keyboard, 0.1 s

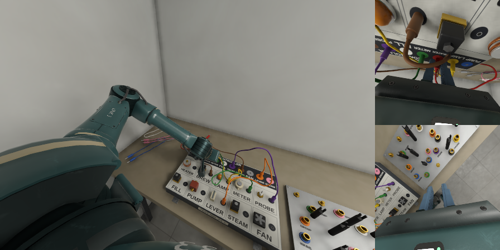R 381 350 9, 23 97 12, 44 1 -90, 22. L 105 477 429, 28 79 54, -89 0 46, 17. Base. Head 40 34. Camera 537, 0 56 83, 100 0 0

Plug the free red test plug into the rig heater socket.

L> a1 r4 s2
